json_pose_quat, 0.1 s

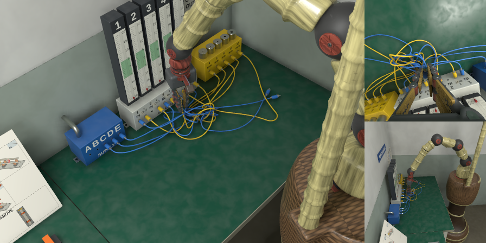R 619 272 113, 11 0 -99, -5 100 -1, 12. Base. Camera -396 584 1186, 64 -20 -74, -36 -93 -6
{"arm": {"position": [0.619, 0.272, 0.113], "rotation": [0.055, -0.028, 0.998, -0.002], "gripper": 0.012}, "base": [0.000, 0.000, 0.000]}

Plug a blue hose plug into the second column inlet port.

{"arm": {"position": [0.628, 0.317, 0.103], "rotation": [0.060, -0.129, 0.990, 0.007], "gripper": 0.000}}
